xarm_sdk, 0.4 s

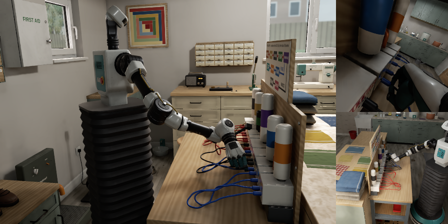R 227 -764 70, 12 -35 -93, -61 -76 21, 0, tips 18 37 106, 19 52 108, 7 45 62, -10 44 56, -22 42 51. Base. Camera -644 -1516 593, 53 82 -22, 83 -55 -4
arm.set_servo_cartesian([226.7, -764.3, 70.1, 167.3, -17.7, -34.9])
arm.set_gripper_position(0)
arm.move_thumb(18.0, 37.2, 106.1)
arm.move_index(19.1, 51.6, 108.2)
arm.move_middle(6.6, 45.1, 62.3)
arm.move_ring(-10.5, 43.7, 55.6)
arm.move_little(-22.2, 42.2, 50.6)
base.move(0.0, 0.0, 0.0)

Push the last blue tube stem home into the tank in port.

arm.set_servo_cartesian([239.4, -772.7, 75.3, 167.0, -18.6, -34.5])
arm.move_thumb(22.0, 64.2, 86.1)
arm.move_index(26.1, 26.6, 85.2)
arm.move_middle(6.5, 45.0, 61.6)
arm.move_ring(-10.9, 44.0, 54.6)
arm.move_little(-21.7, 42.1, 50.7)
